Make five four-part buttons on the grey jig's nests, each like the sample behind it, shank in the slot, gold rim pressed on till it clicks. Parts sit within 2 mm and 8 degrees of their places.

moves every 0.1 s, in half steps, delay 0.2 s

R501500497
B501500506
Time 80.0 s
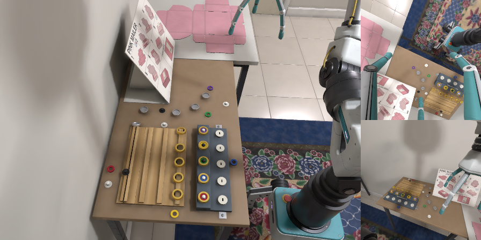C552 R569642471500600500488500401175t500404700i583548700m417548700e654594495

B503500520
B505500537
B507500552
B508500560
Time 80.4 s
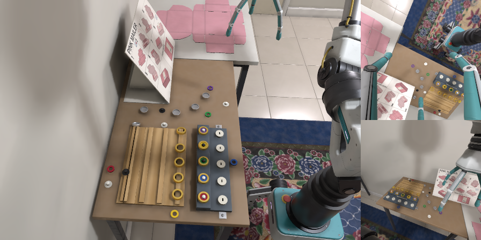C552 R562642466500600500494500400175t500404700i583548700m417548700e645594495

B508500559
B507500551
R506500498 B505500537
B502500519
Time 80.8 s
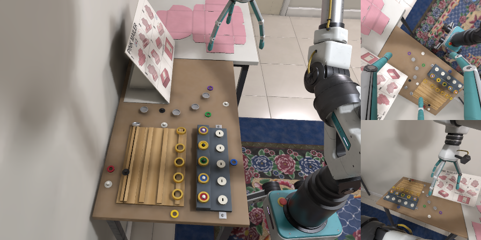C552 R544642449501600500511500401175t500404700i583548700m417548700e622593492

hold
hold
R502502499
hold
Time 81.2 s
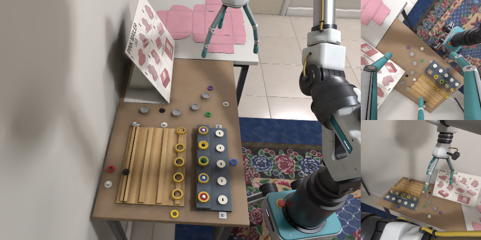C552 R541642446500600500514500401175t500404700i583548700m417548700e617594491

hold
hold
R503504497t500504500i496498500m504498500
R503506497t500510500i492495500m509495500
Rt500512500i490494500m510494500
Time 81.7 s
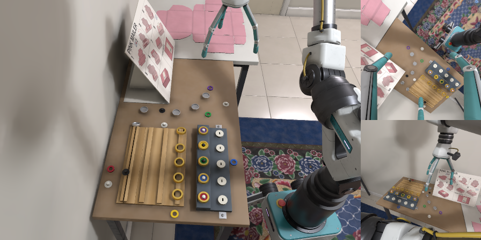C552 R541642446500600500514500401175t500405700i582547700m418547700e617594491

R502504499t500511500i490495500m509494500
Rt500511500i490495500m509495500
Rt500511500i491495500m510495500
Rt500511500i491494500m510495500
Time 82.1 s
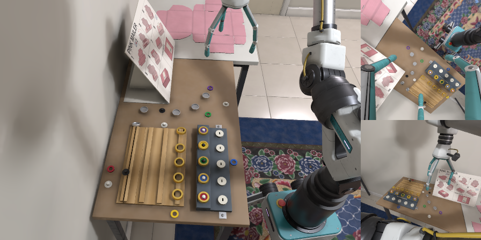C552 R541643446500600500514500401146t500421700i568540700m431539700e617594491

R503500497t500511500i491494500m509494500
Rt500511500i491494500m509494500
Rt500511500i490495500m510494500
R505500496t500511500i490495500m510495500
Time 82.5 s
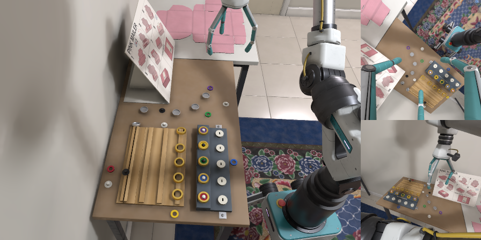C552 R541643446500600500514500401117t500436700i557532700m443532700e617594491

R505500494t500511500i490495500m510495500
Rt500511500i490494500m510494500
Rt500512500i490494500m510494500
Rt500512500i490494500m510494500
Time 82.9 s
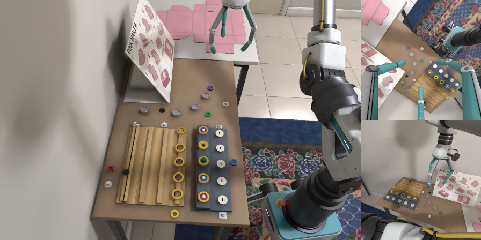C552 R542643446500600500514500401088t500451700i544526700m456525700e618594491

Rt500512500i490494500m510494500
Rt500512500i490494500m511494500
Rt500506500i490494500m510494500
Rt500505500i495497500m505497500
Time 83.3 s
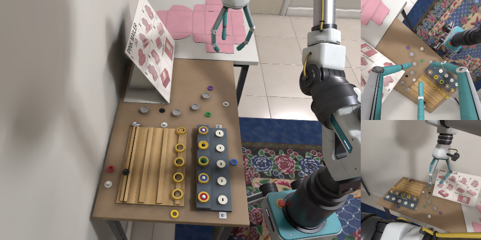C552 R542643446500600500514500401057t500467700i531518700m469518700e618594491

R502502499t500503499i498499499m502499499
R500506500498502501500t500509498i492495498m508495498
R495510504497504503500t500501500i499499500m501500500
R491514505493506504500e502516514
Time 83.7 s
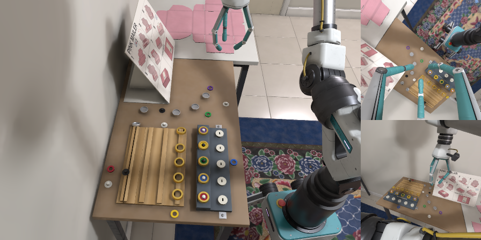C552 R541643446500600500514500401042t500473699i524514699m476514699e618594491

R488518508492508507500t500496501i503502501e505520517
R484524509490510507500e506524519
R478530511488512508500e505530523
R473534513486514509500e505536528
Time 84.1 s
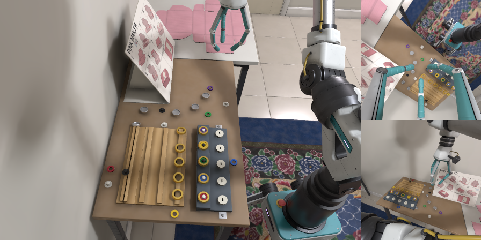C552 R539646447497600495510496401043t500472700i524514700m476514700e618597494

R469540514482516510500e505542530
R466544513481518512500e507548534
R462550512479520513500e507554534
R457554510477520514500e503558537
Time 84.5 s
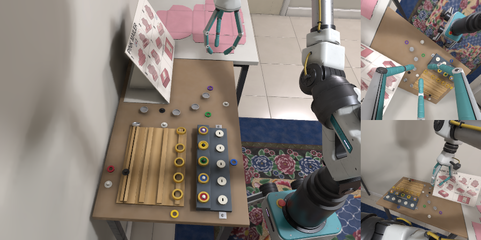C552 R534651449492599487502487401043t500472700i524514700m476514700e620602498

R454558506475520514500e501562535
R450562501473520515500
R448566494471520514500
R443570485471518514500
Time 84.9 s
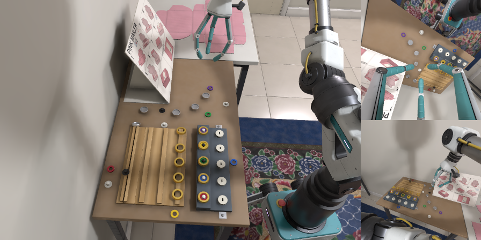C552 R526660450483595475493473404043t500472700i524514700m476514700e620612503

R440572475469518514500e484582535
R440574463467516515500e479586532
R438574450464514513500e474592531
R440574435462512514500e471590526
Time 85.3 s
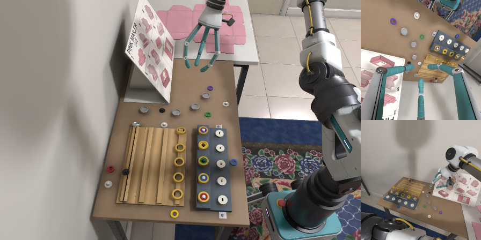C552 R515671446473588461486456411043t500472700i524514700m476514700e618624509

R437570415461508515500e459592522
R435566388455502518500e447596517
R433558356451492524500e432596511
R437546327447484532500e417598503
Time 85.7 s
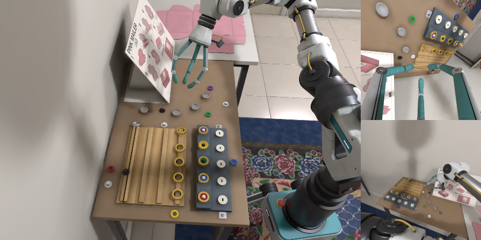C552 R503683430464573442487435426043t500472700i524514700m476514700e612639513

R444530310445478538500
R456514304442476544500
R469500304441478546500e405594478
R483490308439480547500e404592470
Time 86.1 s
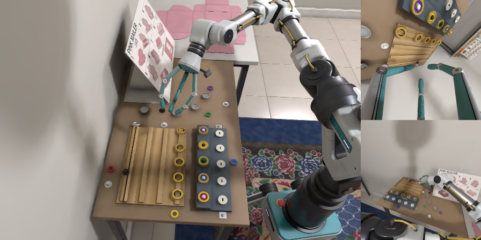C552 R494686403461549422506417445044t500472700i524514700m476514700e598655513

R497478314439486547500e403592460
R509468325439492547500e405590453
R517460348442500550500e412584448
R512444400454510567500e436564457
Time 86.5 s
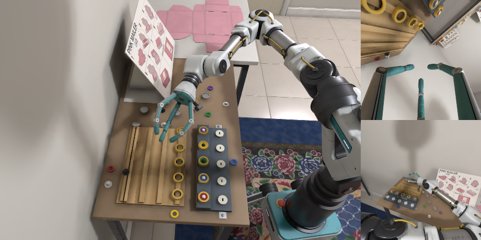C552 R492681373461511408532409475044t500472700i524514700m476514700e582670507

R494430481480524590500e481524487
R483418560507536609500e529484518
R485412616531540618500e567446539
R498412637547540621500
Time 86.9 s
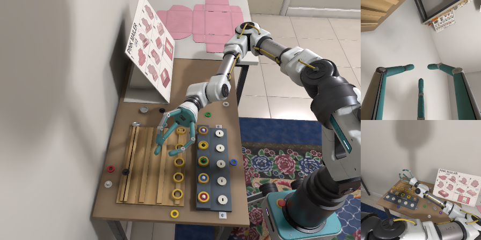C552 R490669366456479412567428484044t500472700i524514700m476514700e576675503

R518414635557538620500
R539422622563532618500
R557434608566526615500
R573448590571520612500
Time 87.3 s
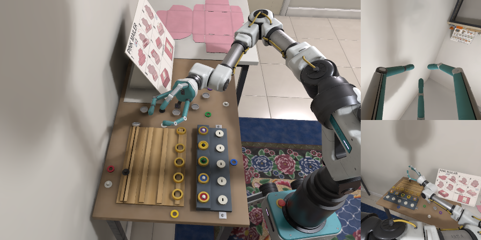C552 R491655388454474415589491455044t500472700i524514700m476514700e592663511

R586462571572514607500e614424516
R593474548570504601500
R598480519559490594500e568468503
R598484479546470584500e515502501
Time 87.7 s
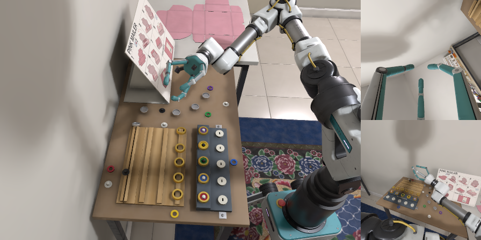C552 R503647401459482410569559457044t500472700i524514700m476515700e610650514

R600484439530450574500e453538498
R598490412523436564500e403558493
R596502400521430554500
R592518399523428547500e360556475
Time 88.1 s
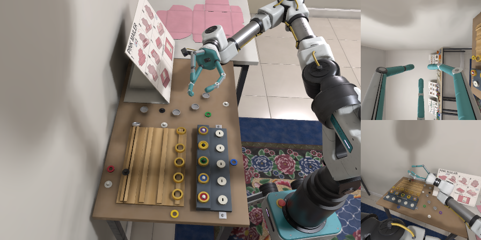C552 R521645394485489402541590484044t500472700i524514700m476515700e609652514

R585534406531432545500e359542465
R578550414537434543500e358524455
R564564425545440542500e364506449
R550572438549446541500e370492441
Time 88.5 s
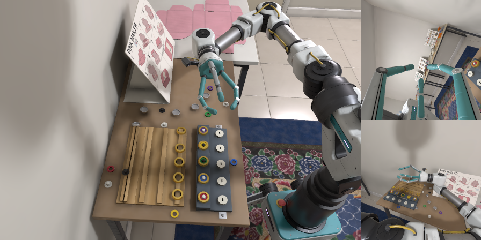C552 R538651378527508404515598513044t500472700i524514700m476515700e587660509

R534578449553452540500e376478434
R519580460555458539500e386470431
R505578469559464540500e396458430
R488574476559470540500e405448427
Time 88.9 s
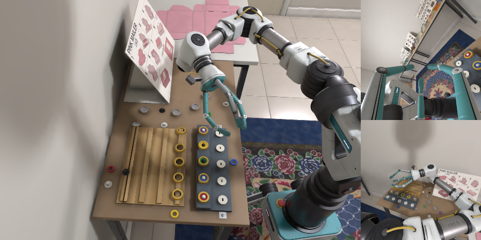C552 R545664372544537418491593537044t500472700i524514700m476515700e566658500

R476566485559476540500
R466560492557482541500
R457550497556486539500
R450540501555490539500
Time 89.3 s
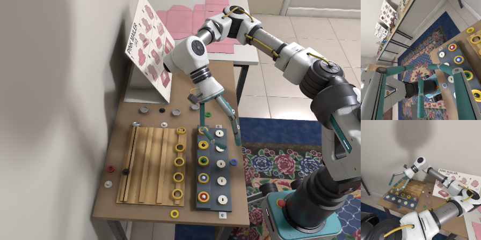C552 R542677370544569442466572560044t500472700i524514700m476515700e552650488

R445528505552494538500
R444520507548496537500
R444510507543500535500
R446502509540502533500
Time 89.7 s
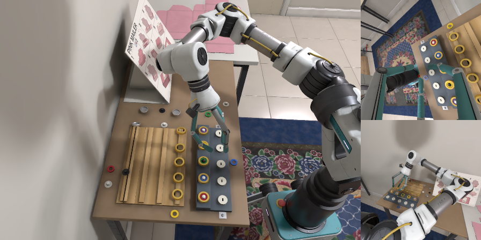C552 R532684373530589466450545574044t500472700i524514700m476515700e544640477

R450498508537502530500
R452494507532502528500
R458490507527504525500
R464490507524504522500
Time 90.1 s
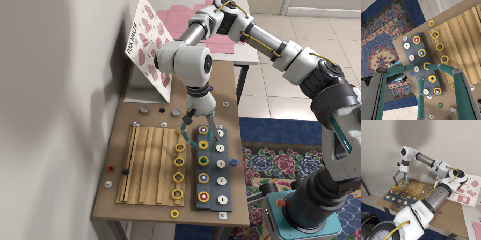C552 R522685376514598486445520581044t500472700i524514700m476515700e540632469

R472488505519504519500
R478490503516504516500
R484492501512502511500
R490496501
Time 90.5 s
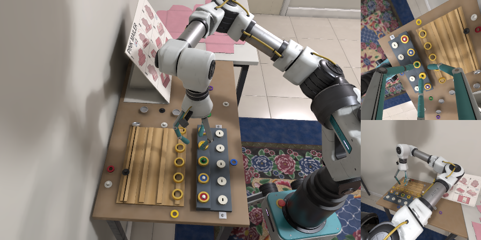C552 R516683378503600497446504584044t500472700i524514700m476515700e539627464

hold
hold
R502500499501500502500
hold
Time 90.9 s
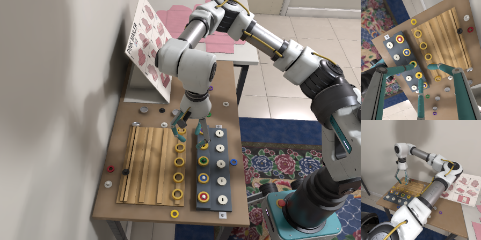C552 R514682378501600500446501584044t500472700i524514700m476515700e538625462

hold
hold
R504500501t500501500i499500500m500499500
R505496517
R508494544500498500500m501499500e523502541
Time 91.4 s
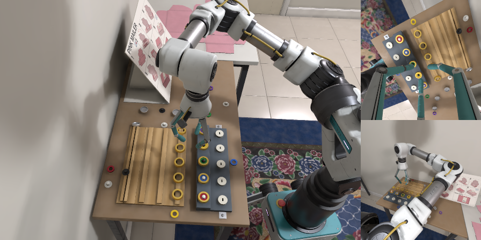C552 R514682378500600500446500584044t500472700i524514700m476514700e539625462

R510494585500494500500e543512575
R512496622500490500500e562524602
R516500650500486500500e578536618
R517500665500484500500e589544623
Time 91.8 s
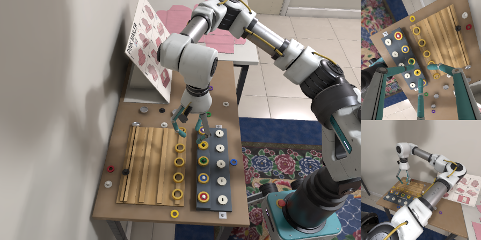C552 R515681386500600500445500583042t500473700i524514700m476513700e544627472

R519502670502484499500e600546617
R519510670502484499500
R517532665502482499500
R516554656502482499500
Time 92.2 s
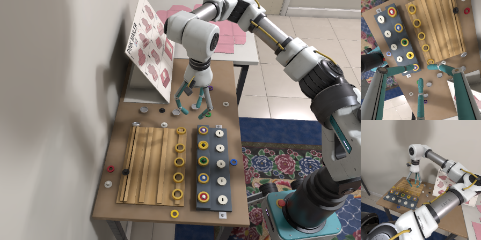C552 R517681412500600499438500579042t500473700i524514700m477513700e559634491

R516588636502482499500
R514616609502484499500
R510630577502486499500
R506628546503488501500
